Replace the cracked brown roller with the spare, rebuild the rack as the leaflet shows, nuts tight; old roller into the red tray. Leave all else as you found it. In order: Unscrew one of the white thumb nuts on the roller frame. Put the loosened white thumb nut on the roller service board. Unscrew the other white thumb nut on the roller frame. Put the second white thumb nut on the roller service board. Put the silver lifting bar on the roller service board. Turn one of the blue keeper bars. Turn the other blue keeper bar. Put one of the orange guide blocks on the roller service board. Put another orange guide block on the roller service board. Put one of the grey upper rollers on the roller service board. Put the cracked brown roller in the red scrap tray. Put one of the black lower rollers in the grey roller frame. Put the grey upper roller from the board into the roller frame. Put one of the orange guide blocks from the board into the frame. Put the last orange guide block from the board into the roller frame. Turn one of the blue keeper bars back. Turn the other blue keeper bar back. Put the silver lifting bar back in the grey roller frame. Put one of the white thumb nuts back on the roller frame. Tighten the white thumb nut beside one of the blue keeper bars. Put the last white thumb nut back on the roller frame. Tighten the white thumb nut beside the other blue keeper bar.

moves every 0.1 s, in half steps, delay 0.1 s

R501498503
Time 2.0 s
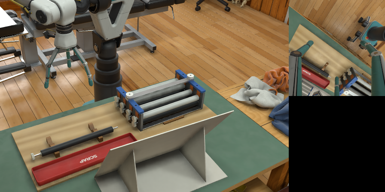C535 R433695556500600500578500562175t500404700i583548700m417548700e356607597

B502495495
B507483483
B513468469
R491502495 B516458460
B516457460
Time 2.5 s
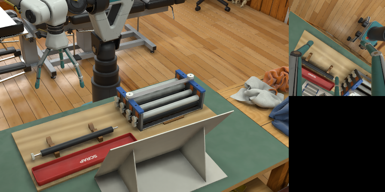C535 R419695549499600500583501556175t500404700i583548700m417548700e343608596

B513467468
B507484482
hold
hold
hold
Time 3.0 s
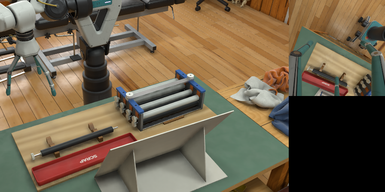C535 R404695542501600501586499551175t500404700i583548700m417548700e333607594

hold
hold
hold
hold
hold
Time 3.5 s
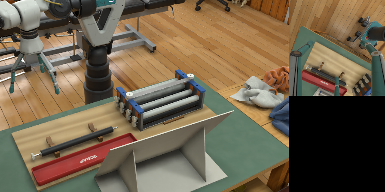C535 R405695543500600500586500551175t500404700i583548700m417548700e334608594

hold
hold
R518498504t500504500i496498500m504498500
R538498504500498500500t500510500i491495500m509495500
R572498505500494500500t500512500i490494500m510494500
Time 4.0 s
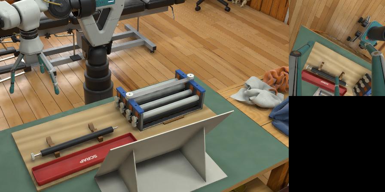C535 R407695543500600500586500551168t500409700i578545700m422545700e335608592

R599498505500490500500t500511500i491495500m509494500
R617496507500490500500t500511500i491495500m509495500
R625496507500490500500t500511500i491495500m510495500
R629496507498490500500t500511500i491495500m510495500
R631498508498490498500t500511500i491494500m509494500
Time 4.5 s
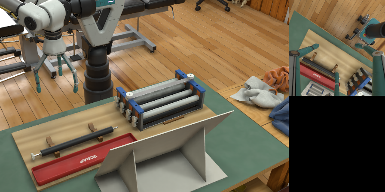C535 R431695544498600500582501557132t500428700i563537700m438536700e352598575

R633498508499488496500t500511500i490494500m509494500
R633498508499488496500t500511500i490494500m510494500
R634498506498488498500t500511500i490495500m510495500e613480440
R634498506498490498500t500511500i490495500m510495500e603510430
R634498506500490498500t500512500i490494500m510494500e593538420
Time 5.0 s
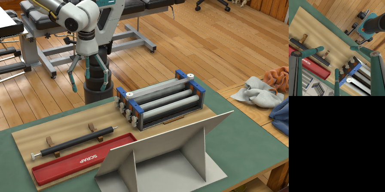C535 R460695545498600500577501564096t500447700i548528700m453527700e380588562

R632498506501490496500t500512500i490494500m510494500e592548424
R631498508500486498500t500512500i490494500m510494500e596556427
R627502507498486498500t500512500i490494500m510494500e598560433
R611510508498488498500t500512500i489494500m511494500e588558445
R587518506t500511500i489494500m511494500e569554458
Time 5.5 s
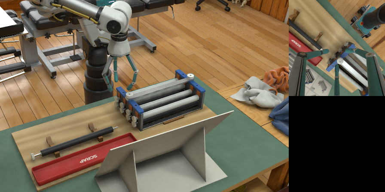C535 R485696546499600500571501570062t500464700i533519700m467519700e398596549

R552516507t500506500i495497500m505497500e539542472
R525508505t500503500i495497500m505497500e516524485
Rt500507498i492495498m508495498e501510494
Rt500501500i498499500m502499500
hold
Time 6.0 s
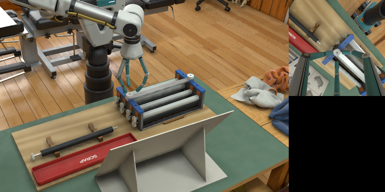C535 R494698546500600500570501572035t500477699i521512699m479512699e408603543

Ri502501501
hold
R499496504
hold
R499496504
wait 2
R497516503
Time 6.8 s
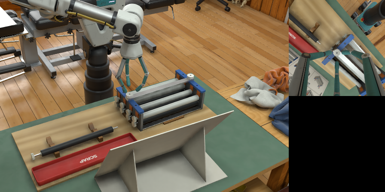C535 R494698546500600500570500572039t500474700i523513700m477513700e408603543

R495532503502502500500
R495544503
R498542502
R500528502
hold
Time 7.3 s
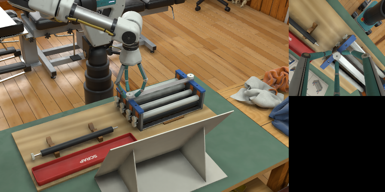C535 R493706547500600501570500571039t500474700i523513700m477513700e409606542

hold
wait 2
R501496504498496500500t500506500i495497500m505497500
R501496504498492500500
R501496504500490500500t500506500i495497500m505497500
R502498502500484500500t500506500i495497500m505497500
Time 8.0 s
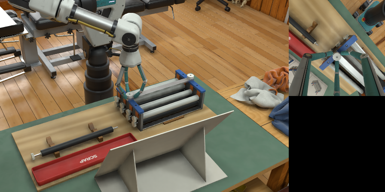C535 R493706547500600500568500574028t500480700i518510700m481511700e409606542

R500500502500448500500t500506500i495497500m505497500e494520490
R500498502500408500500t500502499i499499499m502499499
R500498502500378500500t500508497i490493496m511494496e487538483
R502500502500368500500t500515494i482488492m521490492
R502498502500364500500t500520493i476484490m527486489e491538484
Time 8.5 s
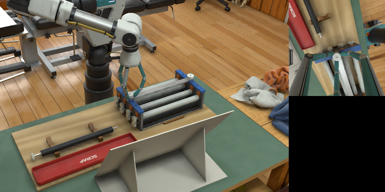C535 R493706547500600500510500599023t500482699i515510699m483509700e408611540

R502496502500364500500i477484490
R501496504500364500500e490530488
R501498504500364500500
R501498504500362500500i478483490e490532488
R499496504500362500500
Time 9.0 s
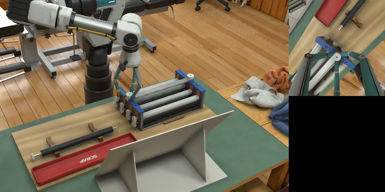C535 R493706546500600500420499561022t500483699i514510699m484509699e407616538

R499496504500364500500
R499496504500364500500e496504499
R499498504500364500500
R499496504500364500500
R499498504500364500500e498502500
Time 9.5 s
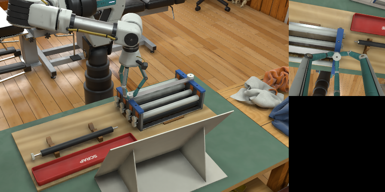C535 R493706546500600500404500473022t500483699i515509699m484509699e407618537

R500498502500364500500
R500496502500362500500
R500498502500362500500e496504499
R500498502502362500500
R500496502500364500500
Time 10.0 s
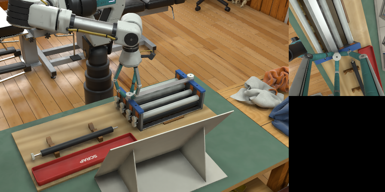C535 R493706547500600500483500402022t500483699i515509699m485509699e407618537

R500496502500364500500
R500496502500364500500i478483490m523486490e500496502
R500498502500364500500
R500496502500364500500
R500498502500364500500
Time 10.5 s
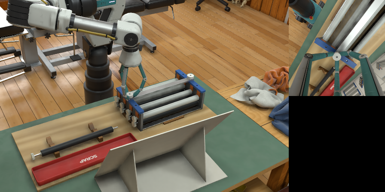C535 R494706547500600500575500433022t500483699i515509699m485509699e406618537

R500496502500370500500t500513496i485487494m516490494e495522493
R500496502500408500500t500515495i482486492m518488492
R500498502500452500500t500517494i479484491m520486491
Rt500513496i484487493m516489494
Rt500515495i481486492m518488493
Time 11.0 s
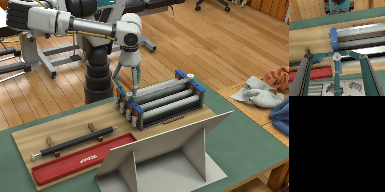C535 R493706547500600500599500489023t500483699i516509699m485510699e406621536

Rt500517494i479484490m520486491
Rt500514495i483487493m516489493
R500498502500504502500t500505499i494496498m506496498
R500496502500514502500t500499500i501500500m499500500
R500498502500552502500t500498500i501501500m499501500
R500498502498592500500t500498500i501501500m498500500e497490503
R501498504498620500500t500498500i501501500m498500500
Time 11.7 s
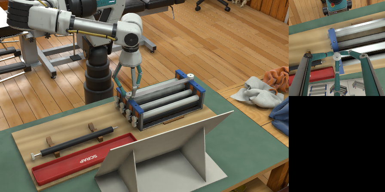C535 R493706546499600500593501464028t500480699i518510700m483511700e406619537

R501498504498630500500t500495500i504503500m496502500e501488504
R502496502500634500500
R502498502500636500500
R502498502500634500500m499500500e500478508
R501498504500634500500
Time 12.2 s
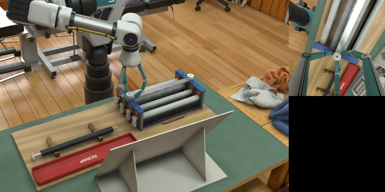C535 R493706546500600500530500405037t500475699i522513700m479513700e407615538

R501498504500634500500i500499500e502480509
R500496502498634500500
R499498504498634500500e500482508
R500498502498634500500
R501498504500634500500
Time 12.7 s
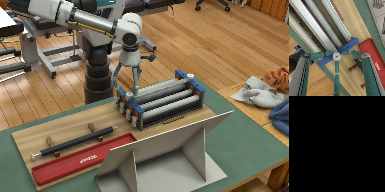C535 R493706547500600500429500430037t500475699i522512700m479512700e408609541

R502496502500634500500e507472514
R502496502500634500500e506482510
R502498502500634500500e501492504
R502498502500634500500e500500500
R500498502500634500500e498502500
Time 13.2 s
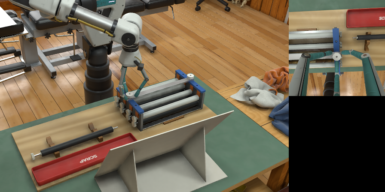C535 R493706546500600500401500513037t500475699i522512700m479512700e409604543

R499498504500634502500e498504498
R499498504500636502500e498504498
R502498502500636502500e498504498
R502498502498634500500e498506498
R502498502498634500500e498506498
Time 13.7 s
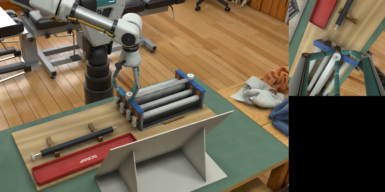C535 R493706546500600500468499595037t500475699i522512700m479512700e409604543

R502498502498634500500e495506497
R502498502500634500500e498504498
R499498504500634500500e498502500
R500498502500634500500e498502500
R499498504500634500500e498502500
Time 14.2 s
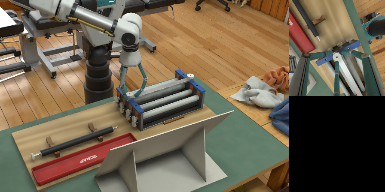C535 R493706547500600500562500578037t500475699i522512700m479512700e409604543

R502496502500634500500e500504498
R502496502500628500500e500504498
R502498502500590500500
R502498502500548500500
hold
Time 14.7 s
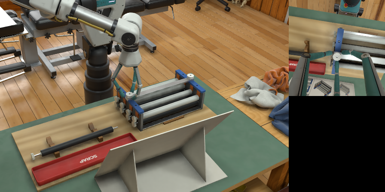C535 R493706546500600500599500511037t500475699i522512700m479512700e409603543

hold
R499498504
R499500504500498500500t500502501i497499500m503498500
R499500504500496500500t500504501i495498500m505497500
R501498504500486502500t500505500i495498500
R502498502500450502500t500506500i495497500m505497500e496520489
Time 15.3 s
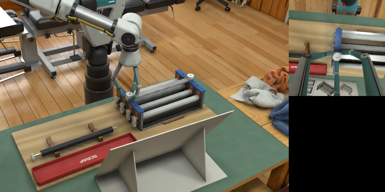C535 R493706547500600500599500511030t500478700i519511700m482510700e409603543

R502498502500408500500t500506500i495497500m501500500
R500498502500380500500t500501500i495497500e486540481
R500498502500368500500t500505498i494497498m507497498
R502498502500366500500t500512496i486491494m517491494e493536484
R502498502500366500500t500516494i483489492m521488492
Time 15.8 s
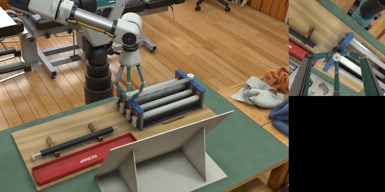C535 R493706547500600500567500574024t500482700i515510700m482509700e408609540

R502498502500366500500t500515495e491534486
R502498502500366500500i483490493
R501498504500366500500m521489492e492532488
R501496504500366500500t500517494i480489492m523488491e492532488
R501498504500364500500t500518494i479488491m524487490
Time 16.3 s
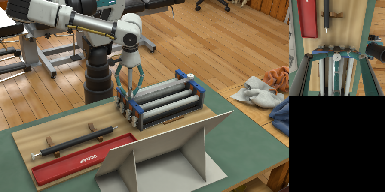C535 R493706546500600500483500599022t500483699i514509699m483509700e407614538

R501498504500364500500t500520493i476487490m527485489e496528491
R501498506500364500500e499514496
R501496506500366500500
R499496506500366500500m526485489
R499498506500366500500
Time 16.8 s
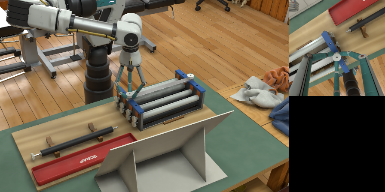C535 R493706546500600500408500538022t500483699i514508699m483509700e407618537

R499498504502366500500e496498501
R499496506500366502500
R499496506500366502500
R497496505500366500500
R497498503502364500500e494504499
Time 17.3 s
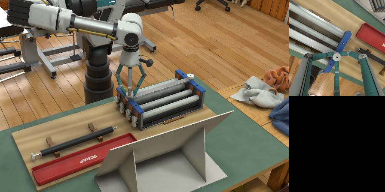C535 R494706546500600500424500435022t500483699i515508699m484509700e407618537

R497498503502364500500
R497498503500366500500
R497498503500366500500i475488489m525484489e496498501
R498496502500366500500
R498496502500366502500
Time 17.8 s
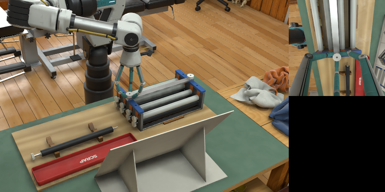C535 R494706547500600500505500400022t500483699i515508699m484509700e406618537

R498498502500366502500e495520493
R498498502500366500500
R498498500502366500500e494528490
R498496500500372500500
R500496500500410500500
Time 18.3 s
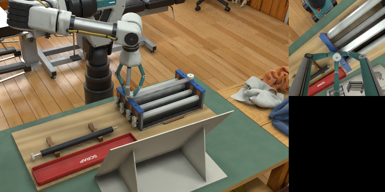C535 R493706547500600500587500451022t500483699i514509699m483508700e406620536

hold
R500498500500486500500
hold
hold
R500496500500504502500t500514495i481490492m520488492
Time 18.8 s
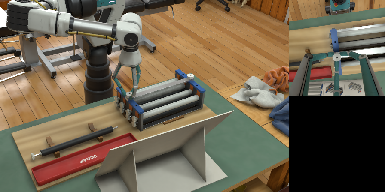C535 R493706547500600500599500489022t500483699i514509699m483509700e406622536

R500496500500514502500t500505499i494497498m507496498
R502498500500552502500t500499500i501500500m499500500e503476507
R502498502498592500500t500499500i501500500
R502498502498622500500t500498500i500501500m498500500
R502498502498632500500t500498500i500502500m498500500e498472510
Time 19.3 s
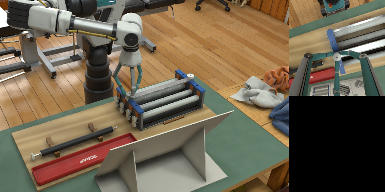C535 R493706547500600500590500456026t500481699i518508700m482510700e407617537

R500498502500634500500t500495500i503505500m495502500
R500498502500636500500i504504500e500480508
R501496504500636500500t500497500i503502500m498502500
R502496502498634500500e501490504
R500498502500634500500t500499500
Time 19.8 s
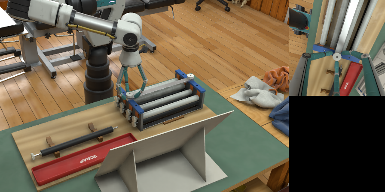C535 R493706547500600500511500401037t500476699i521513700m477512700e408611539

R500498502500634500500e501492504
R500498502500634500500
R501498504498634502500
R501498504498634502500e508474512
R501496504498634500500
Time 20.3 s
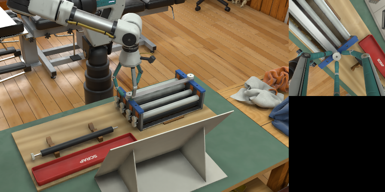C535 R493706547499600500422500437037t500475699i521513700m478513700e409606542

R502496502500634500500e501488506
R500498502500634500500e498498502
R502498502500634500500e498506498
R502498502498634500500e497506497
R501498504498634500500e498506498
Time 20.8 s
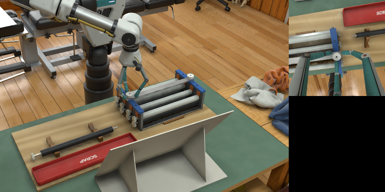C535 R493706547500600501403499523037t500475699i521513700m478513700e409604543

R499498504498634502500e498504498
R500498502500636502500e498504498
R500498502500636500500e496502499
R502498502500634500500e498504498
R502498502500634500500e500504498
